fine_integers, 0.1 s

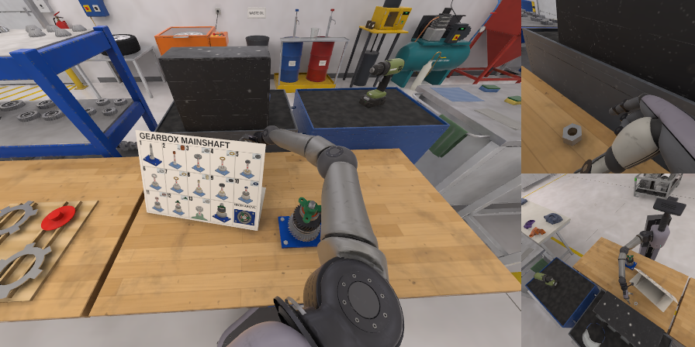R 665 -313 65, 20 58 -79, 95 -32 0, 58, tips 12 -9 104, 13 87 104, 5 37 63, -8 34 55. Base. Head -35 48. Camera 116 -48 584, 55 -38 -74, -57 -82 0
66538,-31295,6483,-21596,-15474,-7461,5826,1214,-908,10363,1291,8682,10434,517,3675,6254,-826,3374,5508,0,0,0,-6126,8369

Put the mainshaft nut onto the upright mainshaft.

67536,-29753,5658,-21727,-15583,-7305,3878,1314,492,10463,1215,7216,10473,520,3648,6319,-826,3363,5435,-5,-7,0,-6101,8363
